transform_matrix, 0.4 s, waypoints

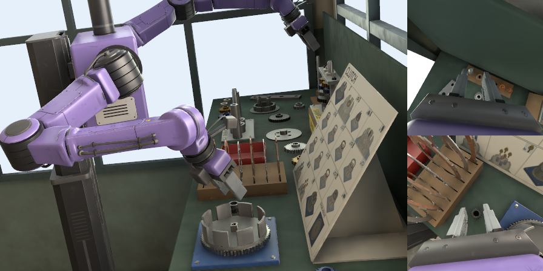R 272 -485 871, 46 26 -85, 50 -87 0, 38. L 758 259 1026, 52 0 -85, 0 -100 0, 34. Base. Camera 84 -1526 1341, 13 94 -30, 98 -17 -13
right matrix: 0.733 0.500 0.461 0.272 0.426 -0.866 0.262 -0.485 0.530 0.005 -0.848 0.871; gripper: 0.038
left matrix: 0.852 -0.001 0.524 0.758 0.000 -1.000 -0.001 0.259 0.524 0.001 -0.852 1.026; gripper: 0.034
base: 0.000 0.000 0.000

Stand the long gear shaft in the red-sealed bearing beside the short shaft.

right matrix: 0.733 0.500 0.461 0.271 0.426 -0.866 0.262 -0.486 0.531 0.004 -0.848 0.871
left matrix: 0.846 0.000 0.533 0.778 -0.001 -1.000 0.001 0.268 0.533 -0.002 -0.846 1.017
